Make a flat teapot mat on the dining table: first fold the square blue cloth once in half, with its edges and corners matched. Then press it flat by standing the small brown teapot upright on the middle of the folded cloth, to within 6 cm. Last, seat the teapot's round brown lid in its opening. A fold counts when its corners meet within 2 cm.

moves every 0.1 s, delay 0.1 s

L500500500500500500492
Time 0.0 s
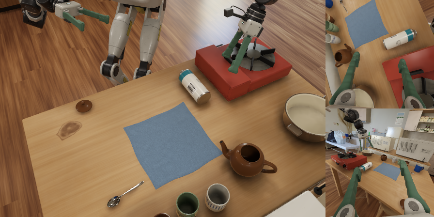C551 R437640471583507444449470420124e336683557 L560658431466590473505530595124e605557519

L496503499501498501500
L491507497502495502475
L484513495503490502500
L478518493505486503476
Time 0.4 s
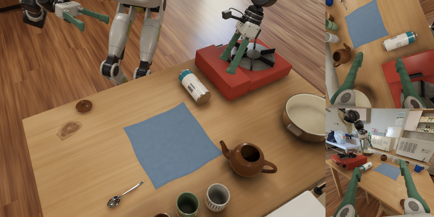C551 R437640471583507444448470420124e336683557 L556661429466590473497528596099e606559516

L474521492506484504500
L472523491506484505470
L472524491506484505500
L472525491506483505473
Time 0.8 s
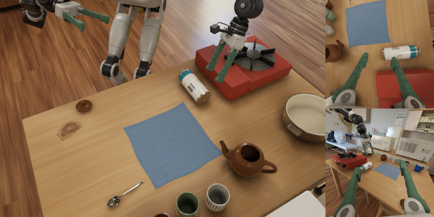C551 R437640471583507444448470420124e336683557 L544670426466590473472518595062e608570505

L472528491506483505500
L472531491506483504479
L473536492505484504500
L475539492505485504486
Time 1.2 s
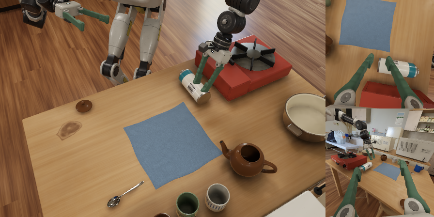C551 R437640471583507444448470420124e336683557 L532684423467591473449507586032e608590493

L479536494504487503500
L484528495503491502500
L491517497502495501500
hold
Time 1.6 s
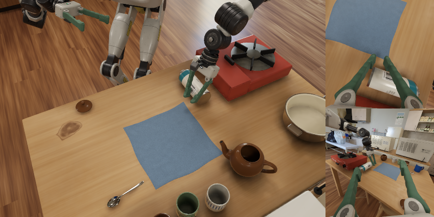C551 R437639471583507444448470420124e336683557 L525696420467591474437500578025e606608487

L500500500500499500500
hold
hold
L497506498500502500500
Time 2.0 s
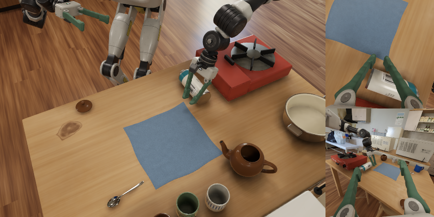C551 R437639471583507444448470420124e336683557 L525696420468591473437500577025e606608487

L493513494500505500500
L491518492500506500500
L491519491499505500500
L492518494499504500500
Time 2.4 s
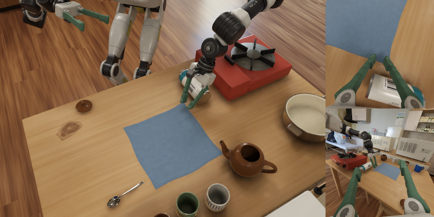C551 R437640471583507444448470420124e336683557 L522703417466591475442500582025e603617484

L495515497
L498510498500500500500e498504498
hold
hold
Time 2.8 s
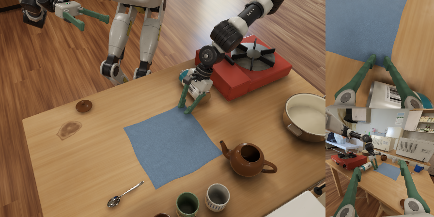C551 R437639471583507444448470420124e336682557 L521706416465590476444500583025e601620483

hold
L501503499500500500494
L501503498500500500490
L502503498500500500490
L502503498500500500490
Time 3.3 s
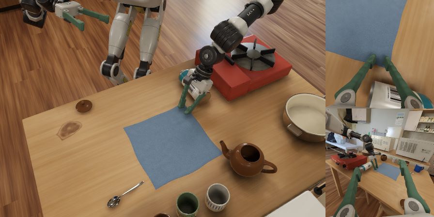C551 R437639471583507444448470420124e336682557 L521706416465590476444500583025e601620483

L502503497
L502503497
L503503497
L502503498500500500490
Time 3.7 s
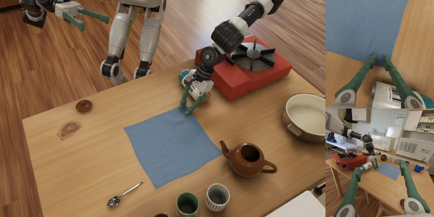C551 R437639471583507444448470420124e336682557 L521707415465590476444501583015e601620482

L502502498500500500493
L501501498500500500493
L498491497
L494480496500500501500
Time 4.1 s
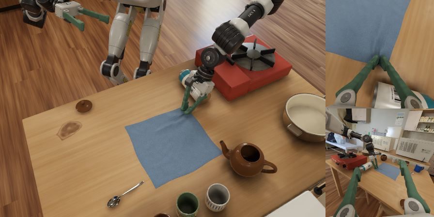C551 R437640471583507444448470420124e336682557 L521704414465590476444500583007e601620482

L487471494499500502500
L481467492498501504500
L473465487496502506500
L465468483495502509495
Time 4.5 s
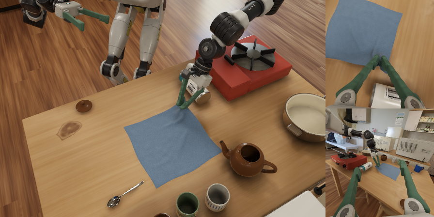C551 R437639471583507444448470420124e336682557 L514692410460587473445500584005e600619479

L458477480493503511500
L456487478492504512500
L456497478492504512500
L459505480493503511500
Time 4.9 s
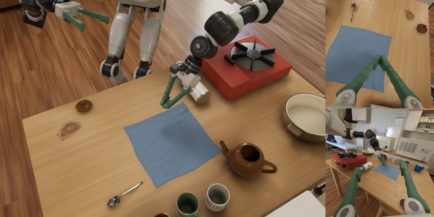C551 R437639471583507444448470420124e336682557 L495686402444576468450500586000e594628475

L467511484495502508500
L483508492
L495504498499500502500
hold
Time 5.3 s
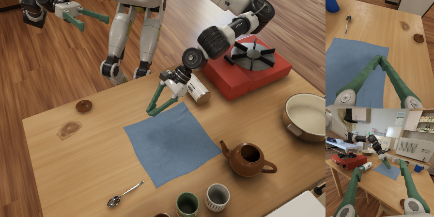C551 R437639471583507444448470420124e336682557 L486688398438571466451500587000e590635473

L501500500
hold
hold
L509503505502499498510
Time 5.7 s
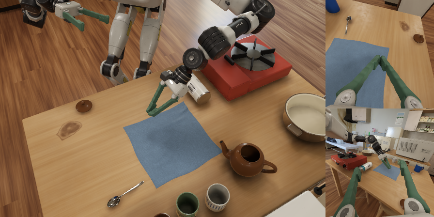C551 R437640471583507444448470420124e336682557 L487689398438570466451499587000e590635474

L519506511503498495514
L531508517505497491500
L539511522507497489524
L543512524508497488500
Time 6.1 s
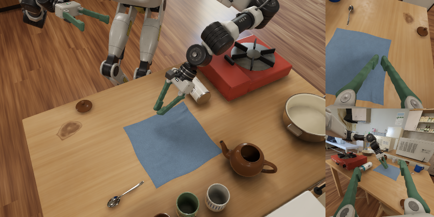C551 R437639471583507444448470420124e336682557 L498692404448579468448500585021e595628477

L544514525508496488511
L541515523508496488500
L536516520507497490500
L525520513504498494500
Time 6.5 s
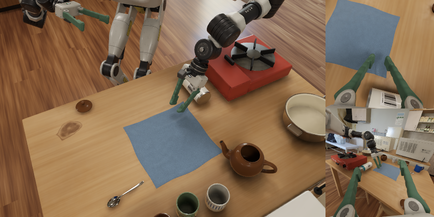C551 R437640471583507444448470420124e336682557 L516698414463589475443500582032e600621480

L515523508
L507521505
L504515502
L501508500
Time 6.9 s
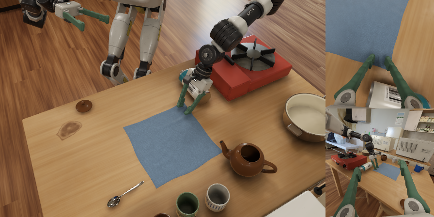C551 R437639471583507444448470420124e336682557 L520706416465590475443500582032e601620483

hold
L500504500
hold
L500504500501500499494
L501504499
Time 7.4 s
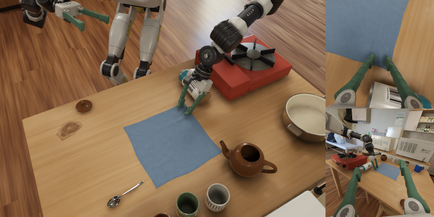C551 R437639471583507444448470420124e336682557 L520706416465591475443500582031e601621482

L502504498500500500490
L502503498
L502503498500500500492
L502503497
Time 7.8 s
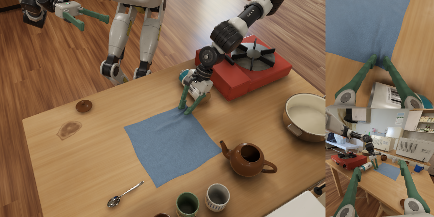C551 R437639471583507444448470420124e336682557 L521707415465590475443500582013e601621482

L502502497501500500495
L502502497
L502502497500500500495
L502502497
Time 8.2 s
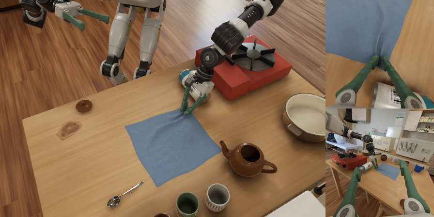C551 R437639471583507444448470420124e336682557 L522707414465591476443500582002e601621482

L501501498
L501501498
L500499498
L497491497
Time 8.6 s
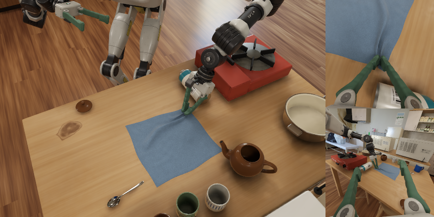C551 R437639471583507444448470420124e336682557 L522707413466591476443500582002e601621482

L493480496499501501500
L487471494498501502500
L481466491498501504500
L472466487497502507500
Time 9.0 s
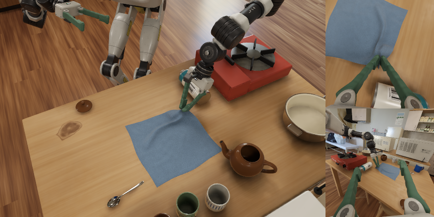C551 R437639471583507444448470420124e336682557 L516694410461588474444500583002e600620480

L466469483495503509500
L459477480493503511500
L455486478492503512500
L456497479492503512500
